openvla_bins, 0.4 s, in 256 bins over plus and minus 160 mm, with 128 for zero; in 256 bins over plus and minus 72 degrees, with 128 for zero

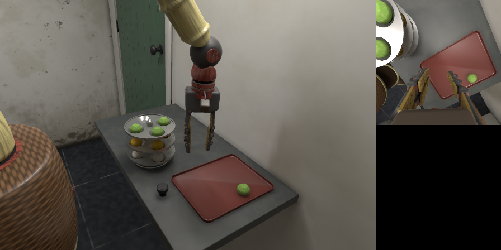R 32 57 762, -5 87 48, 100 1 8, 48. Base. Camera 1323, 4 -87 -49

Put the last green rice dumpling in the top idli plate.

191 174 124 128 126 127 93 128 128 128
